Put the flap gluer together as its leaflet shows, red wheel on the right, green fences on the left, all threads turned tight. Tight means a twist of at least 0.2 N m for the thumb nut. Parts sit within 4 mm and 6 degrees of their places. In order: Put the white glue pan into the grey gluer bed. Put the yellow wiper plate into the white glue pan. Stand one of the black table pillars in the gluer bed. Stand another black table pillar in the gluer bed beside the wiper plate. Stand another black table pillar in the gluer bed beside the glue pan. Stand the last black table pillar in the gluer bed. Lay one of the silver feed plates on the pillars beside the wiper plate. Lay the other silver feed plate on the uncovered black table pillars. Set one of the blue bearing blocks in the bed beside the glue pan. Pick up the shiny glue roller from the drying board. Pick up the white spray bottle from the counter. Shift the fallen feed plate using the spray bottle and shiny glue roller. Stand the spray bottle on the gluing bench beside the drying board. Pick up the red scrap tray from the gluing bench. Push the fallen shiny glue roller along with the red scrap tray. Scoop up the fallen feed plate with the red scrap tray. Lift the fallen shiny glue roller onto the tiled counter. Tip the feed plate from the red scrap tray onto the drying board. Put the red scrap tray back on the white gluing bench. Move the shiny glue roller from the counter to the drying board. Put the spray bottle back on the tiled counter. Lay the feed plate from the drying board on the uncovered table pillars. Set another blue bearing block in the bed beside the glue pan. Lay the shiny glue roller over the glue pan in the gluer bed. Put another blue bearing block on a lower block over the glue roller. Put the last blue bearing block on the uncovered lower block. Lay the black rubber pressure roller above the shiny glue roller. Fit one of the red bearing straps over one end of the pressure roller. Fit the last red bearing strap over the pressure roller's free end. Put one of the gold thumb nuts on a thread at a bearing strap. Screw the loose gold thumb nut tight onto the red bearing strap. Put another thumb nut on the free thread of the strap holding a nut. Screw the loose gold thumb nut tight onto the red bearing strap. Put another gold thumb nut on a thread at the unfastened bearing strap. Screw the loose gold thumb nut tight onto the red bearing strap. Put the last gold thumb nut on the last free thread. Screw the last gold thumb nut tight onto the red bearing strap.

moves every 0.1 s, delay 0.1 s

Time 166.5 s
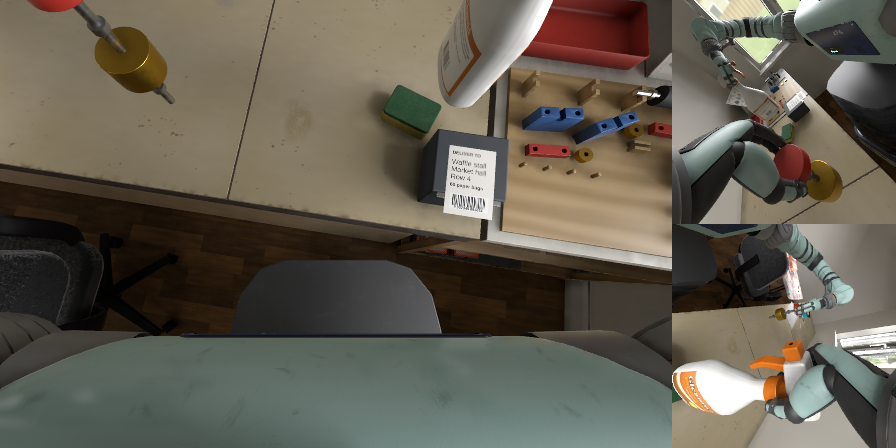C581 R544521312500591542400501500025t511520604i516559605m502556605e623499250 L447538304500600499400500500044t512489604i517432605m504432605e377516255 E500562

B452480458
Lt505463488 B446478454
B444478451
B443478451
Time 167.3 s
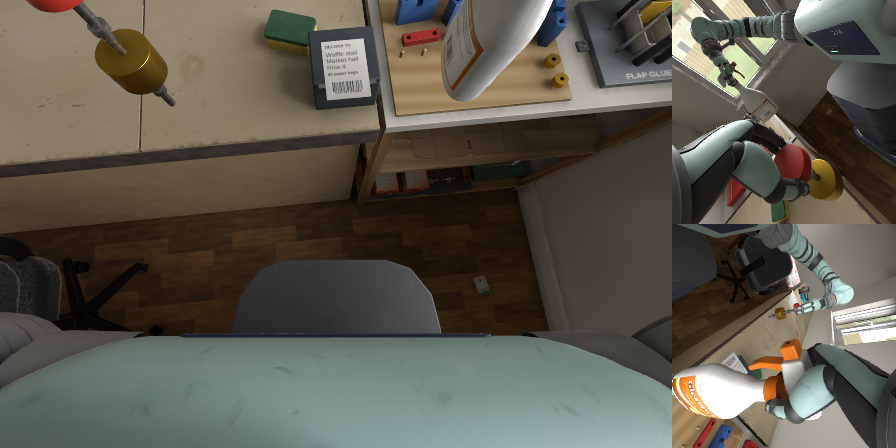C580 R544520312500590543400500499025t510520604i516559605m502557605e621500253 L446537305500600500400500500044t514489604i517432605m504432605e375517258 E500562

B481492483
B493496492
B500498495
B503498490
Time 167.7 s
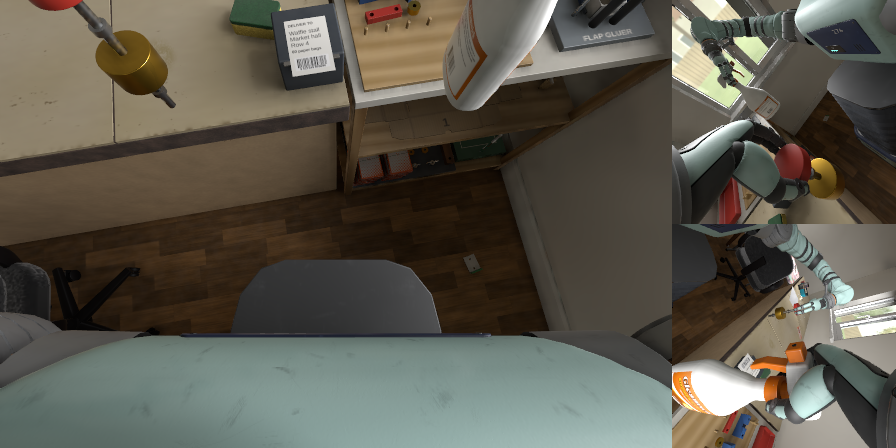C580 R543521313500590543400500499025t510520604i516559605m502557605e621500255 L446537306500600500400500500044t514489604i517432605m504432605e375518260 E500562

B505496481
B506493473
B507490465
B509488458
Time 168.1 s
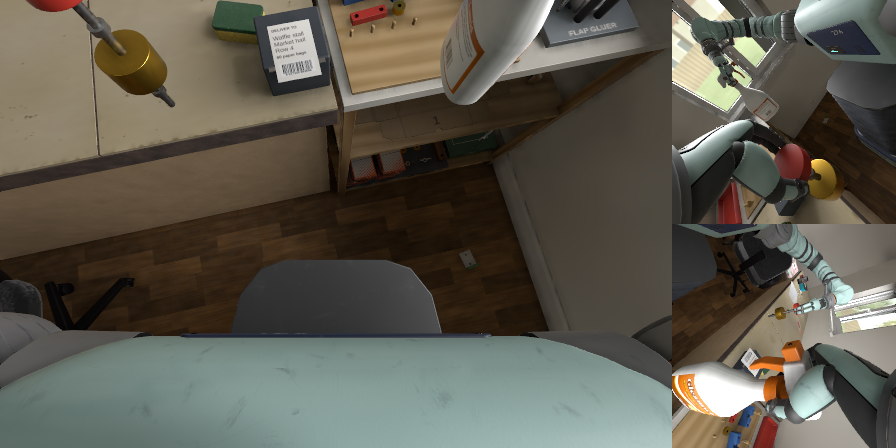C580 R544520312500590543400500500025t510520604i516559605m502557605e623500253 L447537305500600500400500500044t514489604i517432605m504432605e376517258 E500562

Rt504531487i501477492 B510487451
Lt501463488 B511486445
B513484439
B514482434
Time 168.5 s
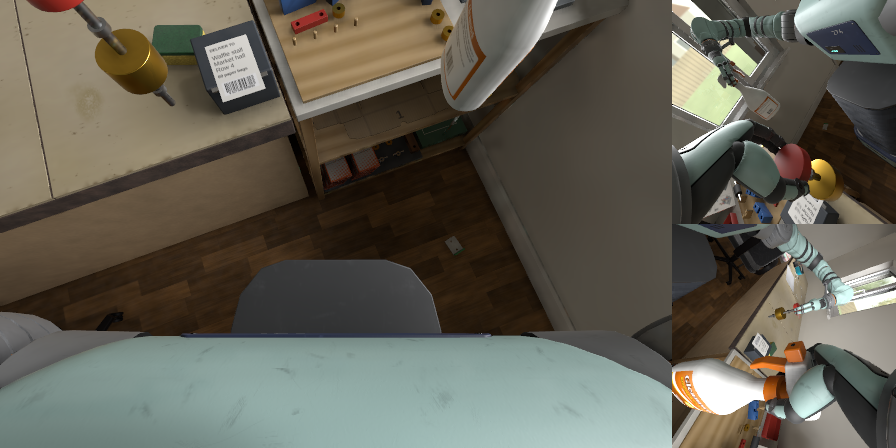C580 R544521312500591542400500500025t511520604i517559605m502556605e622500253 L447537305500600500400500500044t514489604i517432605m504432605e376517258 E500562

B514481429
B515480426
B516479423
B516478421
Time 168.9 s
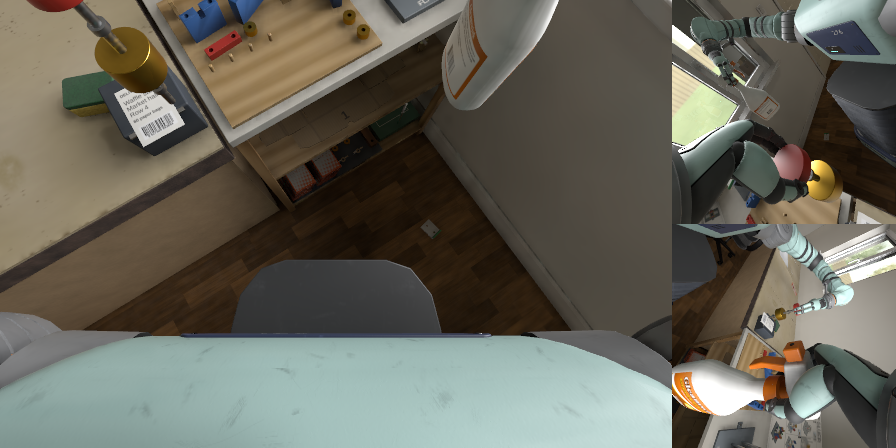C580 R544520312500590543400500500025t511520604i518558606m502556605e622500252 L447537305500600500400500500044t513489604i517432605m504432605e376517257 E500562

B516478420
B516478419
B516478419
B516478420
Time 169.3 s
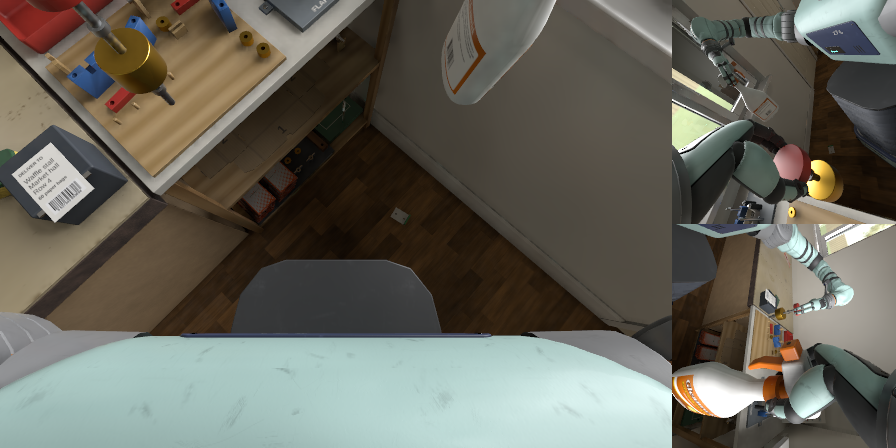C580 R544520312500590543400500499025t511520604i518558606m502556605e622500252 L447537305500600500400500500044t513489604i517432605m504432605e376517257 E500562

B515479423
B515480426
B515480428
B514481433
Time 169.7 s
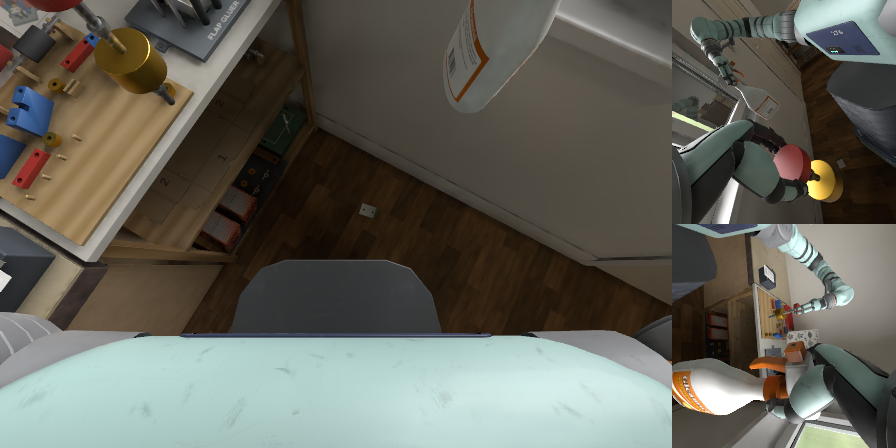C580 R544520312500590543400500499025t511520604i518558606m502556605e622500252 L446537304500600500400500500044t513489604i517432605m504432605e376517257 E500562

B512483438
B511485444
B510487450
B509489456
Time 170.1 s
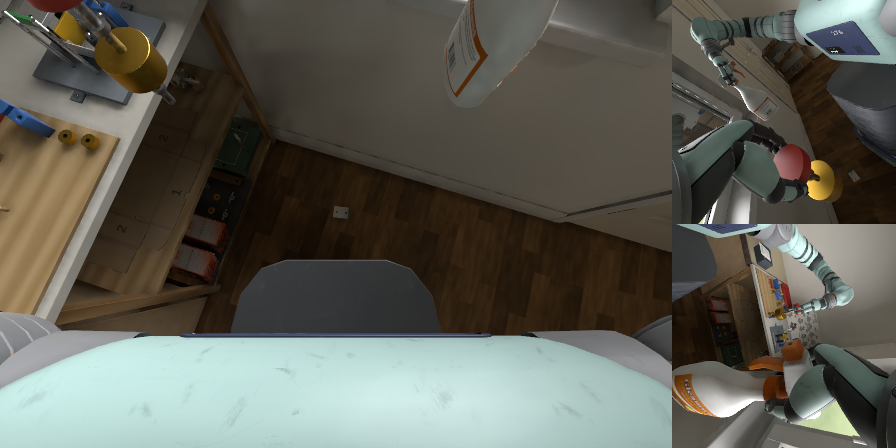C580 R544521312500590543400500499025t511520604i518558606m502556605e622500252 L446537304500600500400500500044t513489604i517432605m504432605e375517257 E500562

B508490463
B507492471
B505494478
Lt504463488 B503497486
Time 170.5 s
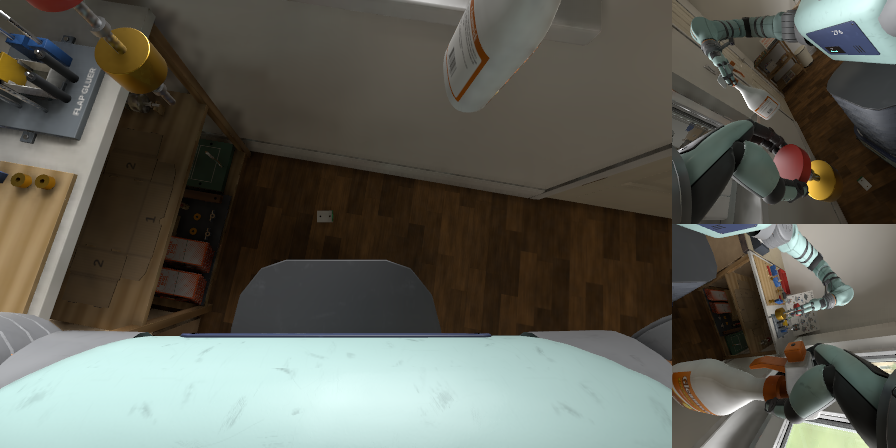C580 R544521312500590543400500499025t511520604i518558606m502556605e622500252 L446537305500600500400500500044t513489604i517432605m504432605e375517257 E500562

hold
Rt504532487i499478492
hold
hold
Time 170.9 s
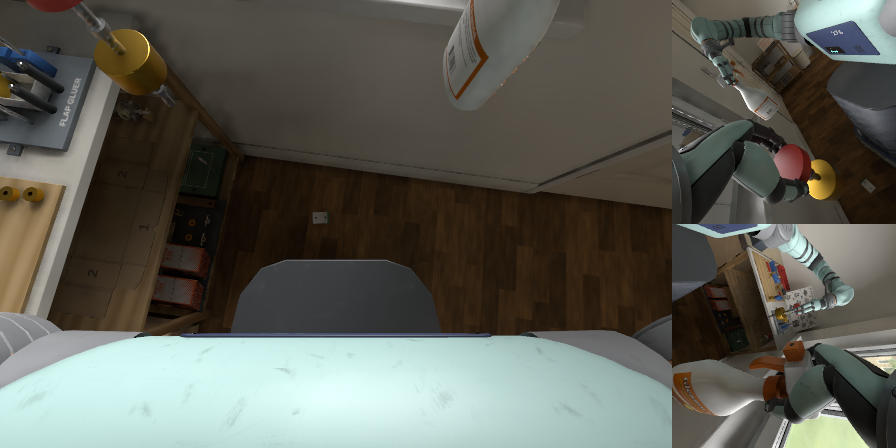C580 R544520312500590543400500499025t511520604i518558606m502556605e622500253 L446537304500600500400500500044t514489604i517432605m504432605e375517257 E500562

hold
hold
hold
hold
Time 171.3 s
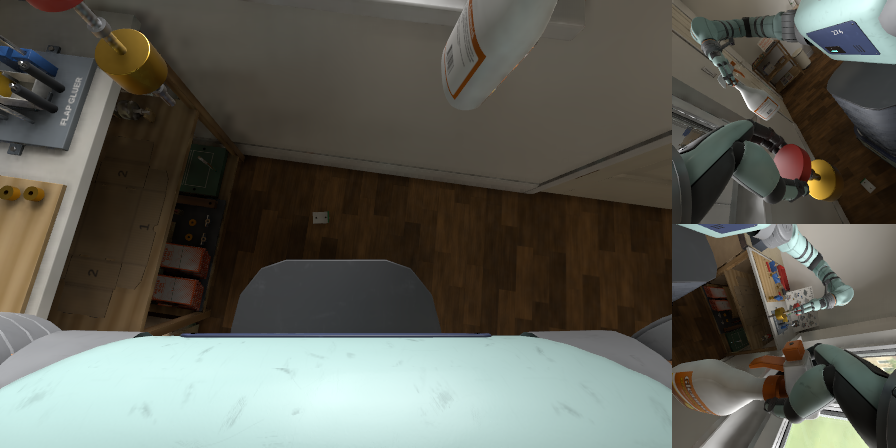C580 R544521312500590543400500500025t512520604i518558606m503556605e622500253 L446537305500600500400500500044t514489604i517432605m504432605e376517258 E500562

R499501497 L500502498
R498508497 L501509498
R497516498 L502516497
R496522498 L503523497
